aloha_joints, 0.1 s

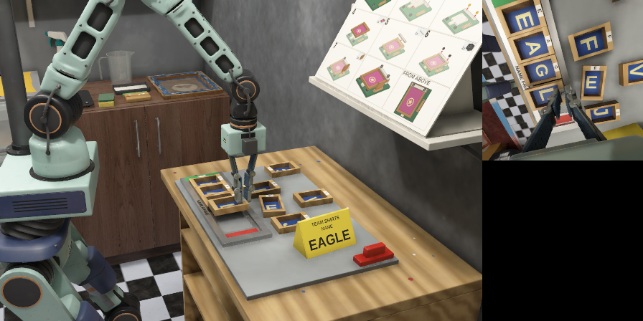R joints 13 27 8 115 -6 39 -103, 461 -48 65, -1 0 -100, 98 20 -1, 11. Torso joints 378. Camera 256 -1281 723, 15 90 -41, 99 -16 0
[0.225, 0.471, 0.138, 2.008, -0.103, 0.677, -1.797, 0.08, 0.378]

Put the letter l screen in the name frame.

[0.219, 0.483, 0.134, 2.003, -0.109, 0.675, -1.791, 0.05, 0.378]
